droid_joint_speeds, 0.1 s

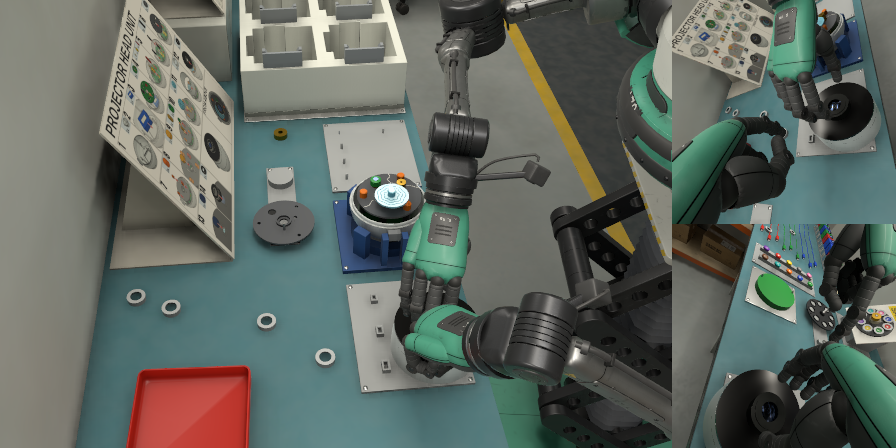R joints 82 2 -83 91 69 -59 9, 386 227 903, -1 1 -100, 20 98 0, 55, tips 16 14 124, 22 83 126, 4 84 125, -13 78 122, -28 81 109. L joints 4 50 31 116 85 -98 -39, 395 373 951, 1 0 -100, -61 79 0, 0, tips 33 -78 94, 29 -110 121, 5 -40 64, -10 -37 59, -22 -37 54. Torso joints 230. Base. Camera 502 860 1672, 3 -71 -71, -100 -4 0

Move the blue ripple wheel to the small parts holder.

[0.00, 0.00, 0.00, 0.00, 0.00, 0.00, 0.00, 0.25, 0.000, 0.000, 0.000, -0.002, -0.017, 0.001, 0.001, -0.012, 0.001, 0.000, 0.000, 0.000, 0.000, 0.000, 0.000, 0.00, 0.00, 0.00, 0.00, 0.00, 0.00, 0.00, 1.00, 0.000, 0.000, 0.000, 0.000, 0.000, 0.000, 0.000, 0.000, 0.000, 0.000, 0.000, 0.000, 0.000, 0.000, 0.000, 0.000, 0.000, 0.000, 0.00]
